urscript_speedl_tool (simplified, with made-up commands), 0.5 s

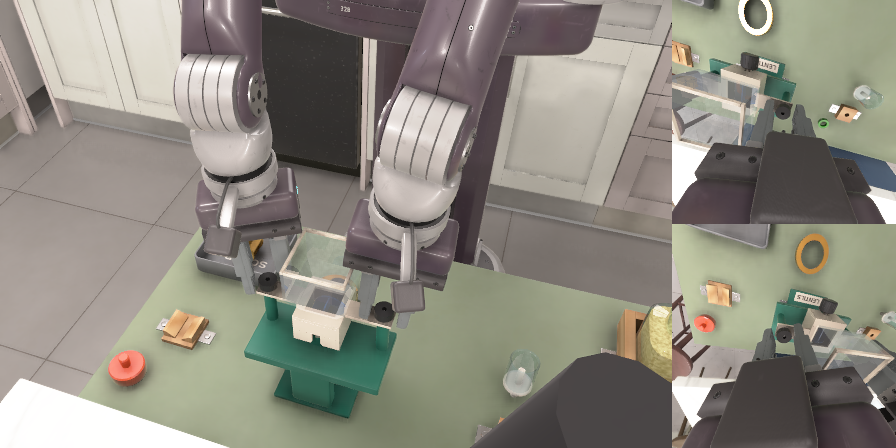R -81 504 453, 9 100 -4, 99 -9 11, 29. L 46 505 410, -9 99 5, 96 10 -25, 29. Base. Camera 647, -1 69 73, 100 1 0

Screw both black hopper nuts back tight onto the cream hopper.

right: speedl(in_tool([0.010, -0.010, -0.131, 0.00, 0.01, 0.00]), a=5)
right: rq_move(177)
left: speedl(in_tool([0.006, 0.009, -0.131, -0.02, 0.00, 0.00]), a=5)
left: rq_move(177)
set_base([0.000, 0.000, 0.000])
